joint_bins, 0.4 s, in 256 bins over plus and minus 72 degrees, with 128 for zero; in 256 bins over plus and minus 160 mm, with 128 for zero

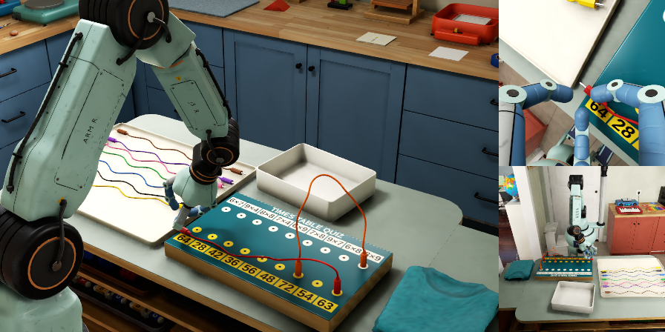R joints 6 23 122 53 40 44, 396 86 880, 4 50 -87, -8 -86 -50, 24, tips 0 -20 133, 17 10 133, -17 10 133. Torso joints 249. Base. Camera -496 -724 1669, 71 50 -49, 57 -82 -2

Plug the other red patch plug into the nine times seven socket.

128 132 128 132 126 124 43 128 128 128 128 128 128 128 128 128 128 128 128 128
